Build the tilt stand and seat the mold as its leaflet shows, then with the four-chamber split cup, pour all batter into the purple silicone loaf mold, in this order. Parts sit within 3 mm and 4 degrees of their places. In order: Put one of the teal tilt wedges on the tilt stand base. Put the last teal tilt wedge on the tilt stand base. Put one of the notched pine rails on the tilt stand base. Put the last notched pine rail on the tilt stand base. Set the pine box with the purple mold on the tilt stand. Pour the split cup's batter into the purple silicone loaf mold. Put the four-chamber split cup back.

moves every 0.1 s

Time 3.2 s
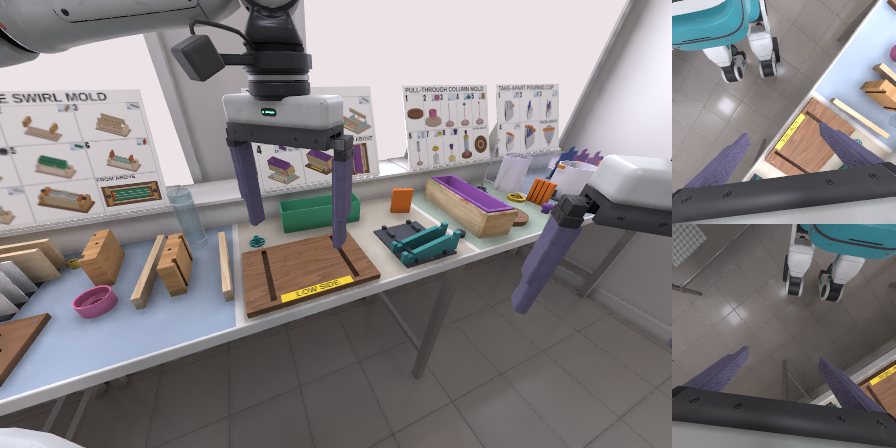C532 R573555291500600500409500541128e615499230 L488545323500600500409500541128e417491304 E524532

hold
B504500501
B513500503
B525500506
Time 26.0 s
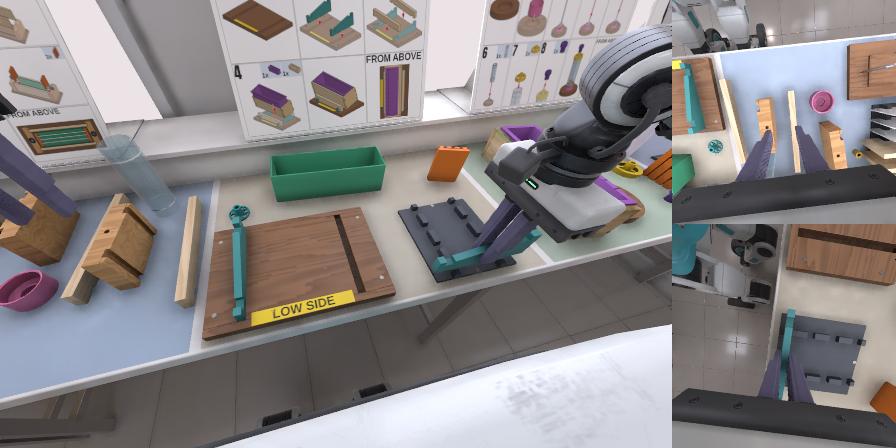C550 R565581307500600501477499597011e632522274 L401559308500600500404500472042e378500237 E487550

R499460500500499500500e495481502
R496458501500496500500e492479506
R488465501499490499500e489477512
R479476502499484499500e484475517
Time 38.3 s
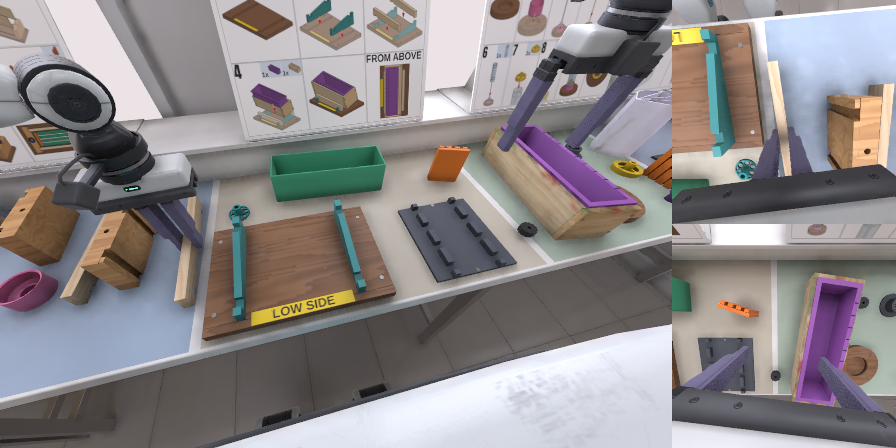C550 R599559352500600500600500509128e623508283 L434589316500600500404500470015e389502259 E487550

L500488500
L500477500
L500468500
L500461500e504484493
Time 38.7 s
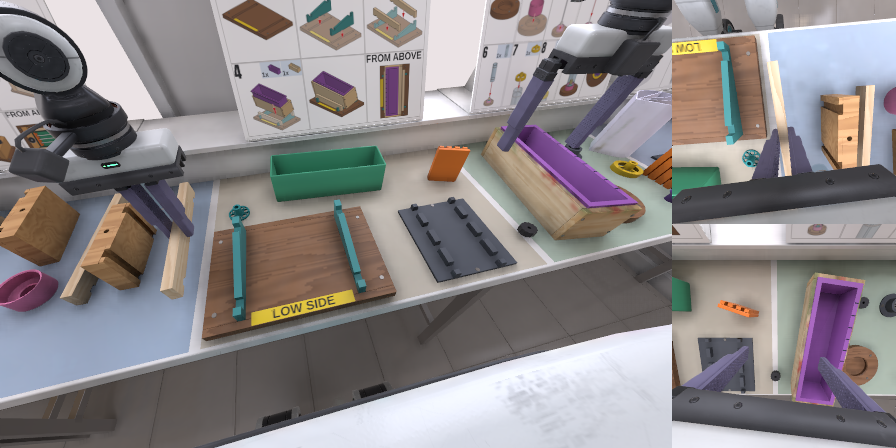C550 R599559352500600500600500509128e623508283 L434578316500600501405500470015e389499257 E487550

L501457500499498500500e507482494
L507462501499494500500e510483498
L513471502500489500500
L521481503500481501500
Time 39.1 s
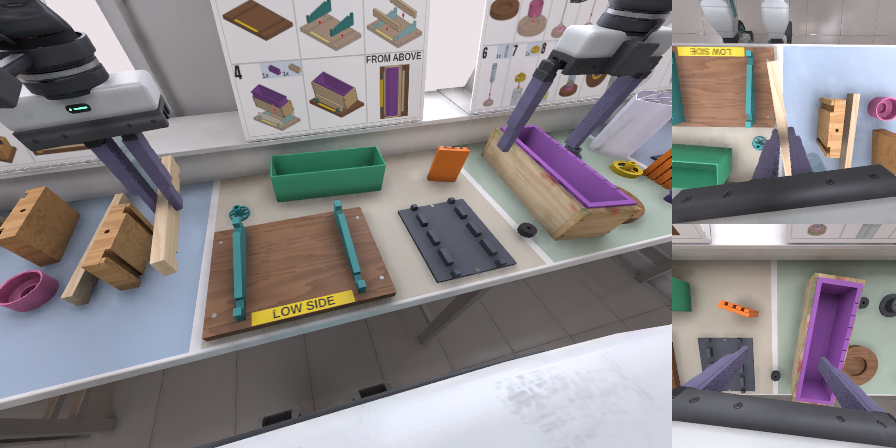C550 R599559352500600500600500509128e623508283 L438563317500600500409500458015e393491256 E487550

L528491504500474500500
L533496505500470500500
L534499505500469500500e527486512
L535500505500468500500e528486511
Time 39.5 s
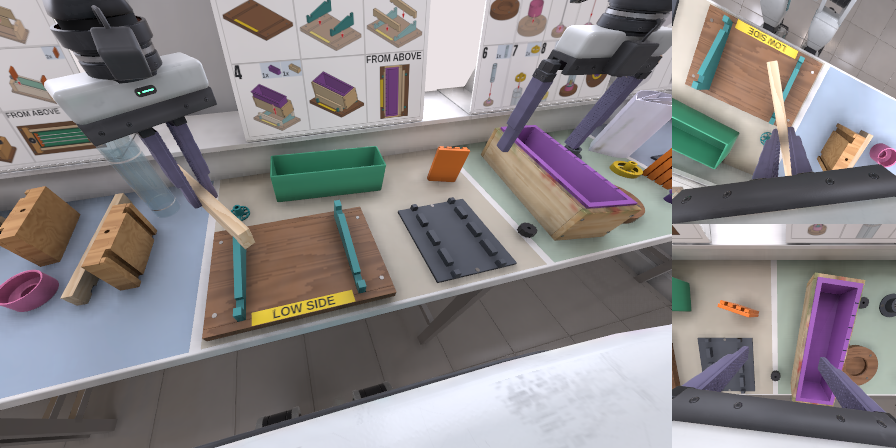C550 R599559352500600500600500509128e623508283 L453561319499600499437499422015e404486261 E487550

L535500505501468499500e528488510
L535500506501468499500e529490509
L535500505500468500500e529492510
L535500505500468500500e525499513
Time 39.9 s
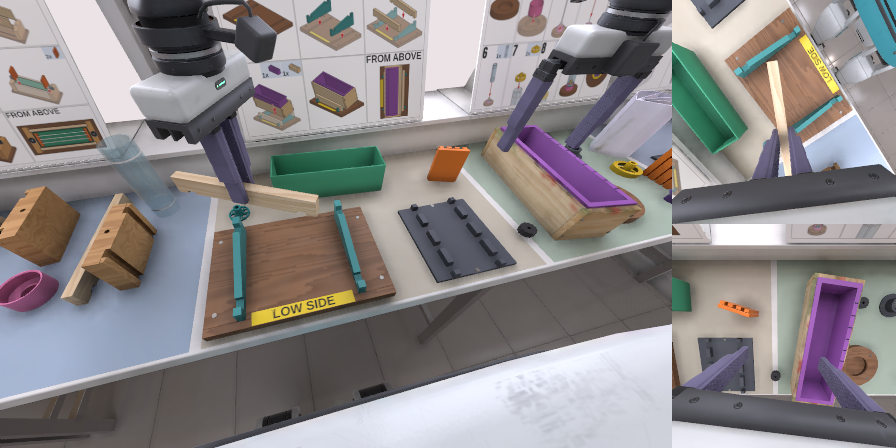C550 R599559352500600500600500509128e623508283 L466561321499600499476499403015e417481266 E487550

L534501505501469499500
L528506504501473499500
L523510503500479500500
L515517502500487500500
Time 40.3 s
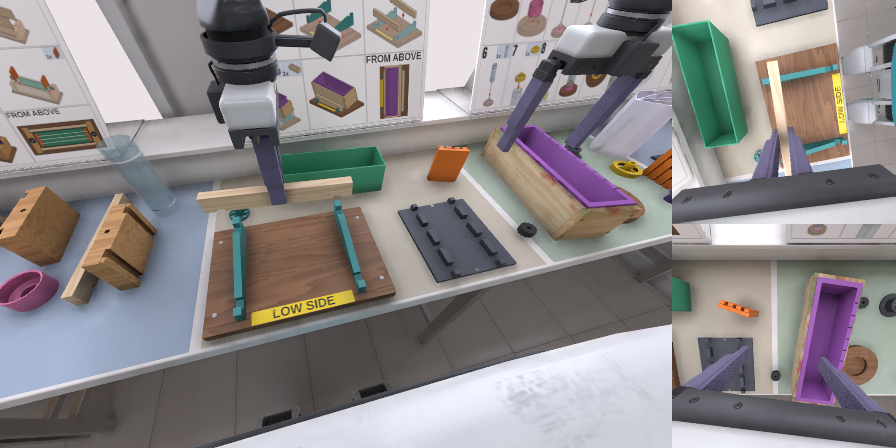C550 R599559352500600500600500509128e623508283 L480565323500600500519500402015e428481271 E487550

L507521502500493499500
L502520500
L501515500
L500509500
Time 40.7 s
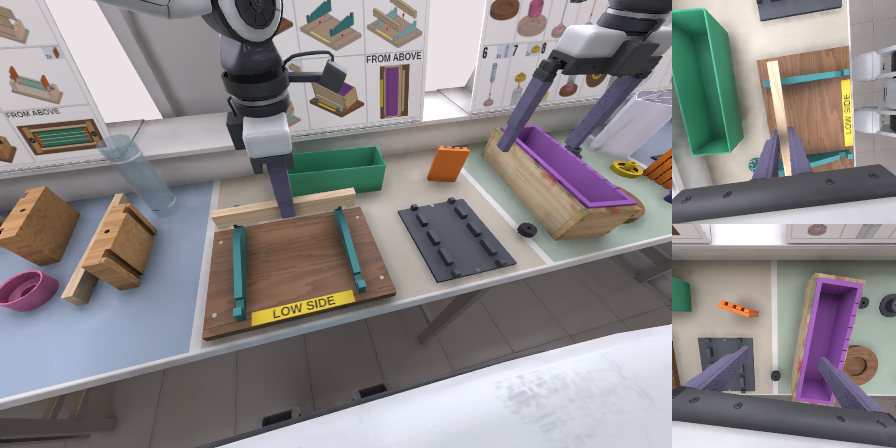C550 R599559352500600500600500509128e623508283 L482573323501600500523500403015e429484273 E487550

L500505500
hold
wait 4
L499501500
L499503499500499501500
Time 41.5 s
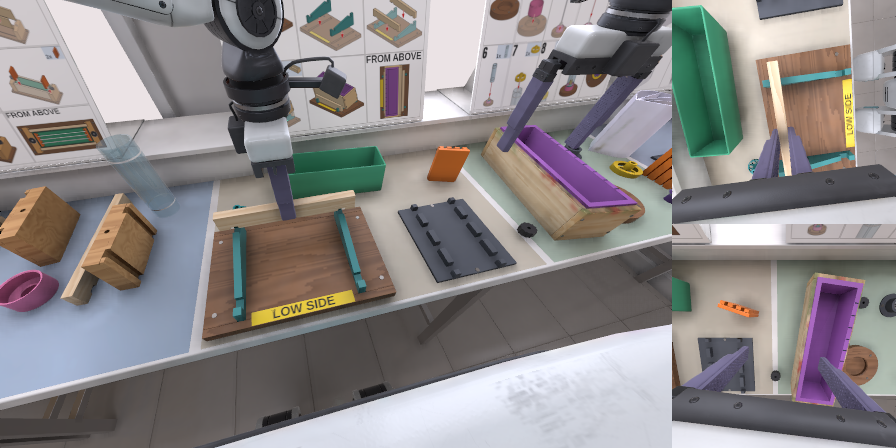C550 R599559352500600500600500509128e623508283 L481574323501600500523500403015e429484274 E487550

L499504499
L500504500
L500504500
L500503500e503498499
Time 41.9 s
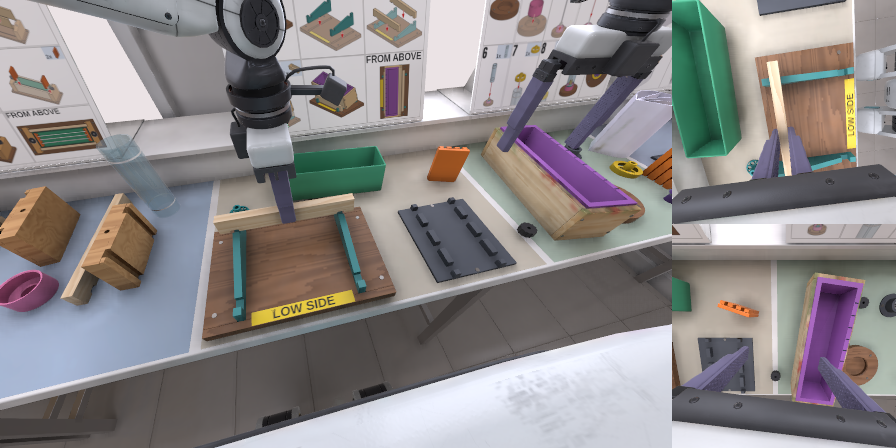C550 R599559352500600500600500509128e623508283 L481575323500600500524500403015e429485274 E487550

L500503501
L500502501
L500503502
L500503501
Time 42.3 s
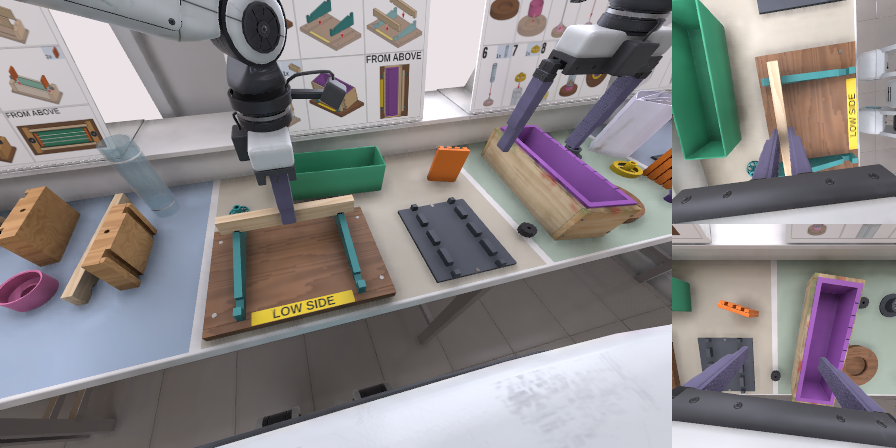C550 R599559352500600500600500509128e623508283 L481577323500600500523500403015e430485274 E487550

L499505501
L500505500
L500505500
L500505500
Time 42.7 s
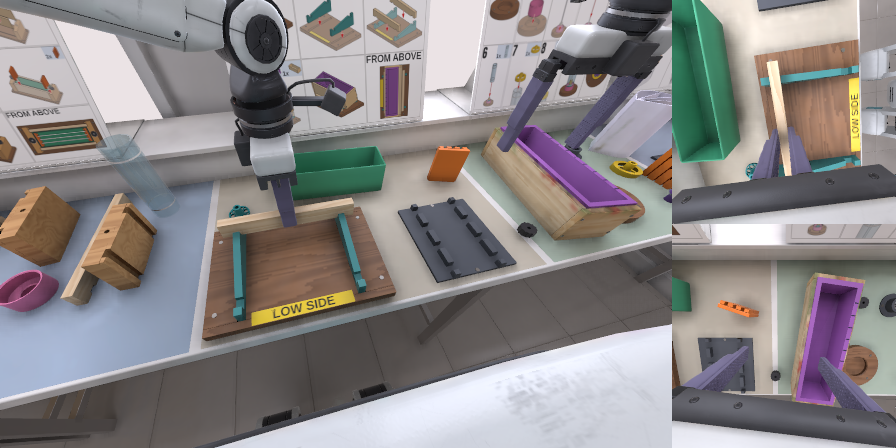C550 R599559352500600500600500509128e623508283 L481578323500600500524500403015e430485275 E487550

L500505500
L500506499
L500507499
hold
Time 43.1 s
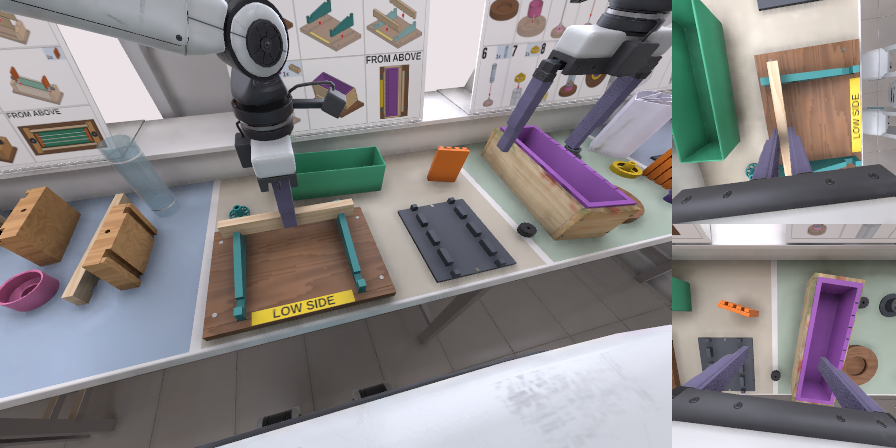C550 R599559352500600500600500509128e623508283 L481579324500600500524500403015e430486275 E487550

hold
L500503500500500500525
L499500500
L499499500
hold
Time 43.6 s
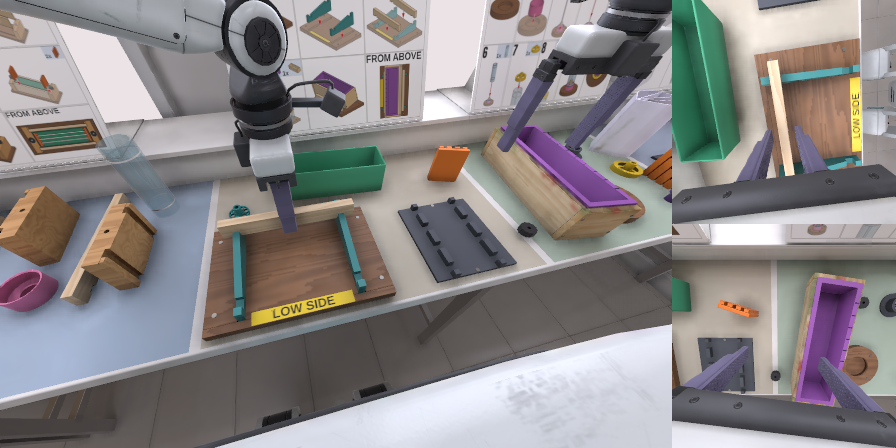C550 R599559352500600500600500509128e623508283 L481579323500600500524500403040e430485275 E487550

hold
hold
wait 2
L500495500500500500503
L500488500
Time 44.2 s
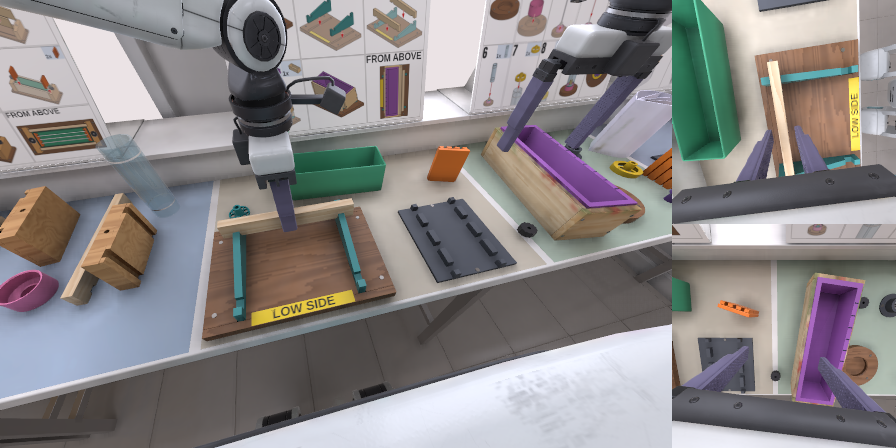C550 R599559352500600500600500509128e623508283 L481577323500600500523500403040e430485275 E487550

L500478500
L498470500500501500500
L490469499500505500500e493489489
L480473498500510500500
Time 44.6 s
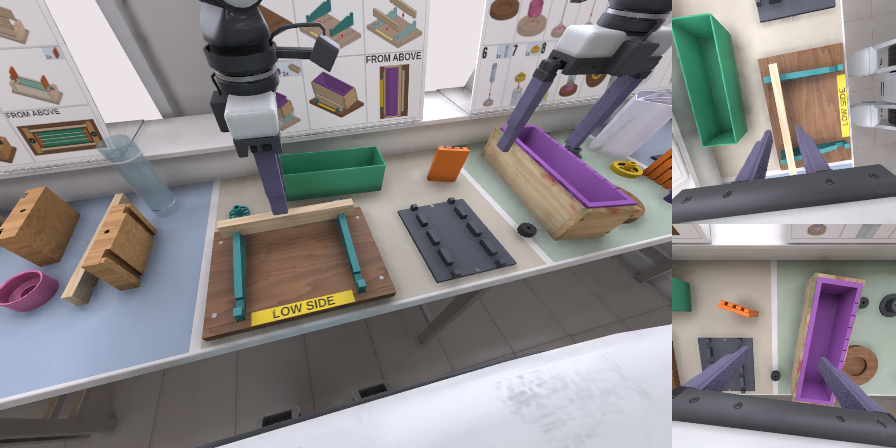C550 R598559352500600500600500509128e623508283 L478565323500600501518501402043e428482271 E487550

L468482498500516500500
L457491498500521500500
L450497497499525500500
L448499496499527501500e462510485
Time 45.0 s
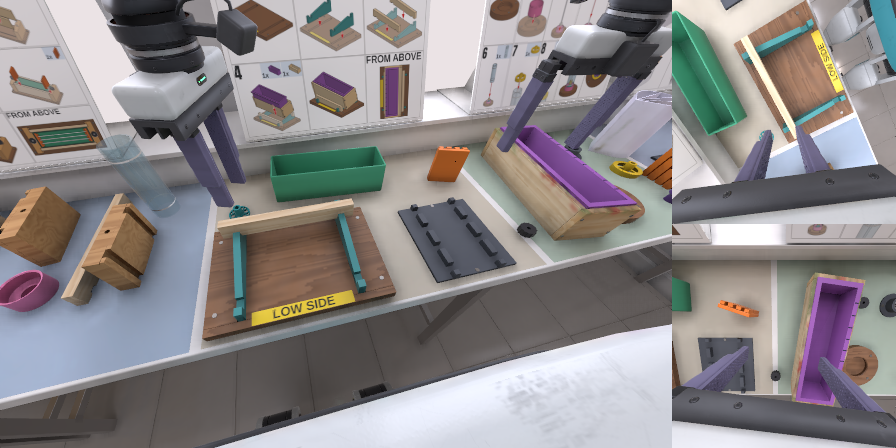C550 R599559352500600500600500509128e624508283 L458561322500600501484501401043e413483265 E487550

L447500496500527501500e465510483
L447500497500527501500e466512482
L446501497499527500500e468515482
L446501496499527500500e471515482
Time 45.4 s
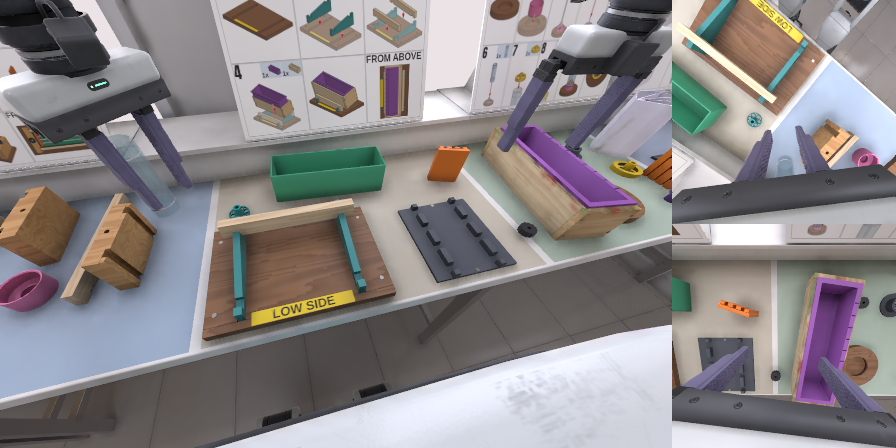C550 R599559352500600500600500509128e623508283 L435561321501600500446501416043e397488257 E487550

L447500497500527501500
L447500497500527501500
L447500497500527501500
L447500497500527501500e483513485
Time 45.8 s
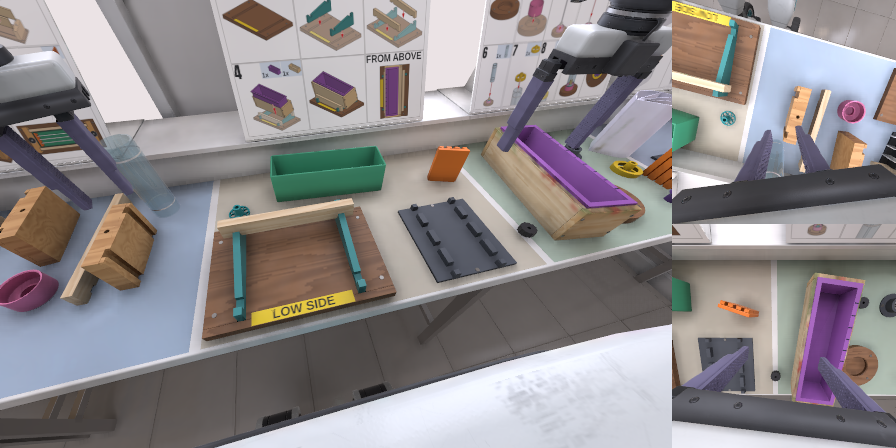C550 R599559352500600500600500509128e624508283 L411561319501600501417501445043e385496249 E487550

L450502497500525501500e487511487
L456505497500523501500e489511490
L466512498500518501500
L477519499500512501500
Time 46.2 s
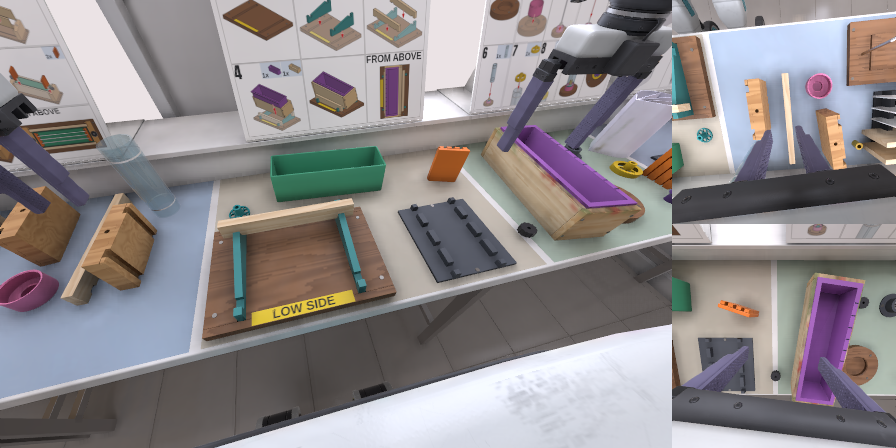C550 R599559352500600500600500509128e624508283 L394565318501600500404501473043e380502244 E487550

L489524500
L497526500500502501500
L500522500
L500516500
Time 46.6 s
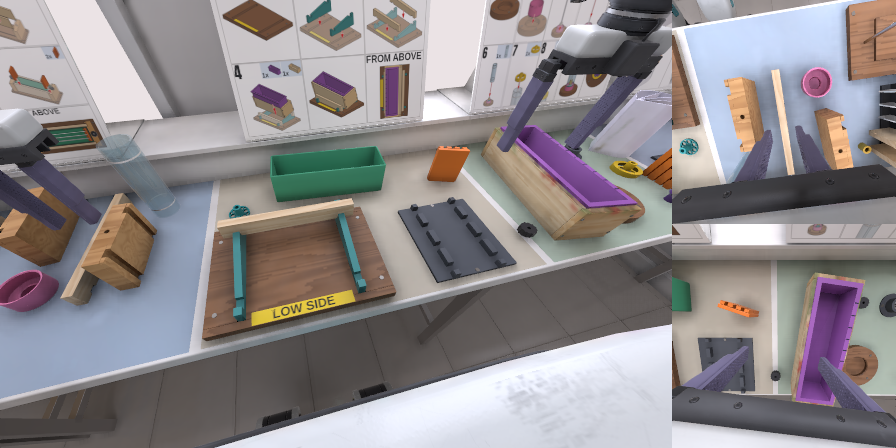C550 R599559352500600500600500509128e623508283 L392574318500600500403500477043e378506244 E487550

L500510500
L500505500
hold
hold
hold
